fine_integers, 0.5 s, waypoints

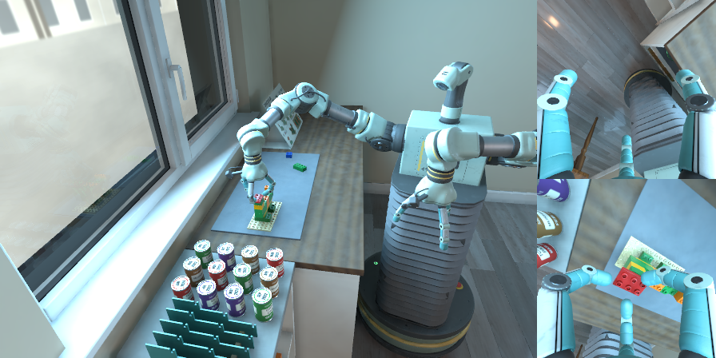R 452 -588 156, 1 0 -100, -98 -19 -1, 44, tips 0 -30 132, 26 15 133, -26 15 132. L 510 -16 240, 0 0 -100, 0 -100 0, 142, tips 0 82 147, 71 -41 147, -71 -41 147. Base. Camera 1325 -52 841, -75 -41 -51, -44 89 -7
45212,-58773,15572,-24189,19857,-115,4442,0,-3024,13226,2623,1488,13281,-2616,1514,13242,51050,-1581,24035,-31396,-5,30,14210,0,8201,14657,7109,-4105,14653,-7108,-4106,14653,0,0,0

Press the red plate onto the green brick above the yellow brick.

44675,-59040,15572,-24278,19804,-78,2732,0,-2313,13222,1747,975,13284,-1839,1016,13242,51023,-1573,24020,-31408,-6,17,14210,0,8202,14656,7110,-4105,14652,-7108,-4106,14653,72,18,3
